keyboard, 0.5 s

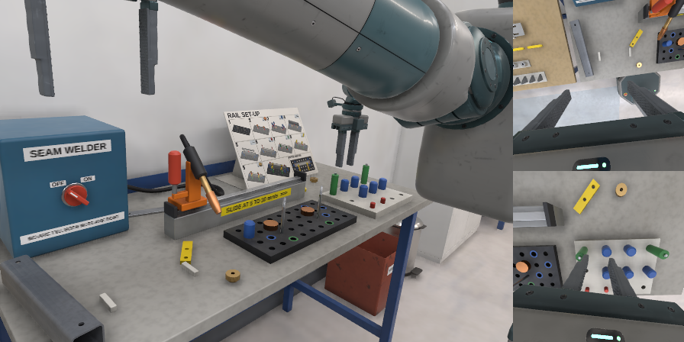R 327 314 1228, 0 100 0, 82 0 57, 45. L -212 45 519, 0 100 0, 71 0 71, 128. Base. Camera 444, 2 28 96, 100 -6 0

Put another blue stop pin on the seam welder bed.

R> d4 f28 w6
